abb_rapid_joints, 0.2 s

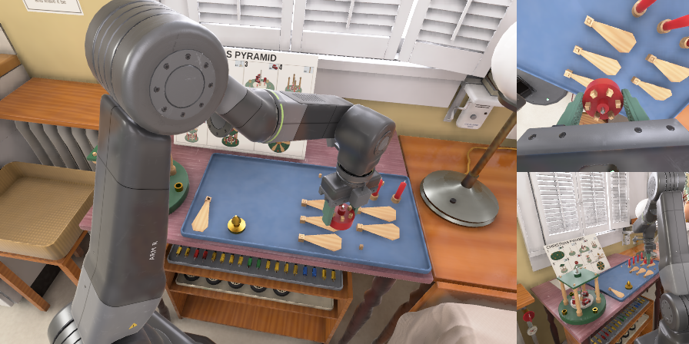R joints 17 32 81 0 67 -73, 515 -212 97, -1 0 -100, 83 -56 0, 58. Torso joints 310. Base. Camera 61 -282 643, 60 38 -70, 54 -84 1
MoveAbsJ [17.3,32.3,81.3,-0.4,66.8,-73.4], vmax, fine, tool0;
g_MoveTo 58.4;
Set_torso [309.8];
Set_base [0.0,0.0,0.0];

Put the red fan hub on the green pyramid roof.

MoveAbsJ [10.7,26.7,85.7,-0.3,68.5,-69.9], vmax, fine, tool0;
g_MoveTo 53.5;
Set_base [-0.2,0.2,0.0];
